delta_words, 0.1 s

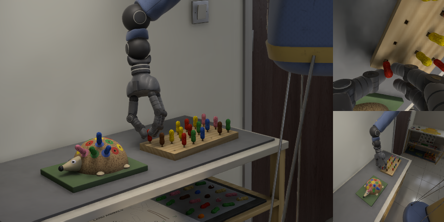R -74 484 1653, 9 92 -37, 89 -24 -38, 8, tips 0 -15 178, 15 13 178, -15 19 178. Base. Camera 1357, -1 25 97, 100 3 0

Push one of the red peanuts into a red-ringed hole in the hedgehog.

R down 1 close 8t500511496i500486494m500500500 B500500500
